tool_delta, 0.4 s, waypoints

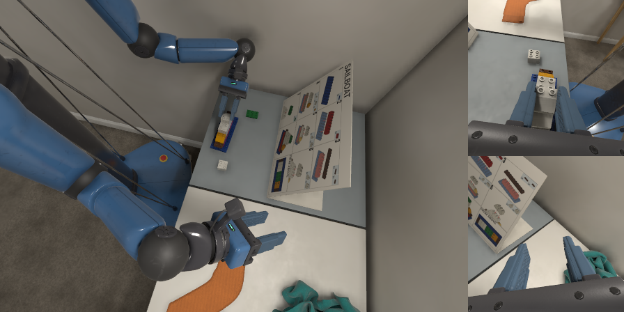R 99 484 51, 84 50 22, 48 -48 -74, 50. L 6 658 445, -24 54 -80, -96 1 30, 31. Base. Camera 1512, 4 91 40, 100 -5 0

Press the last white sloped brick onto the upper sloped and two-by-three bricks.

R500500501 L491502507499499499469 B500500500
